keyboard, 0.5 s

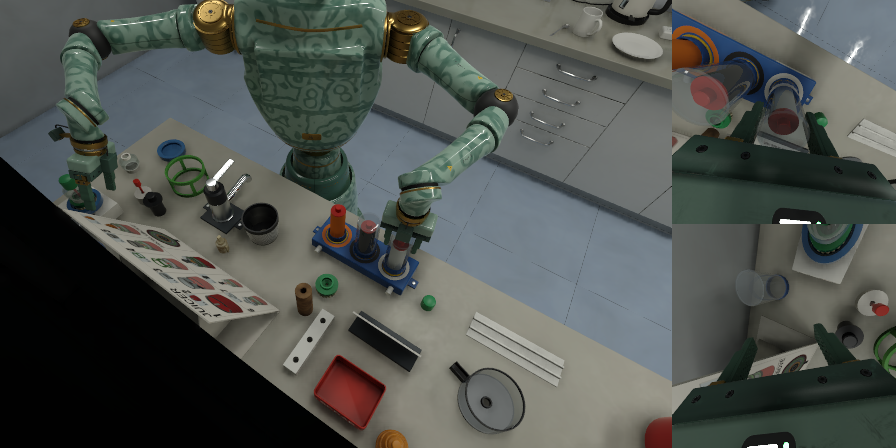R -550 719 569, -17 93 -32, 5 33 94, 80. L 175 757 465, 0 100 1, 93 1 -36, 56. Base. Camera 898, 2 82 57, 100 -3 0

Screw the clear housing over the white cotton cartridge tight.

L> f1 k2 e58 x9
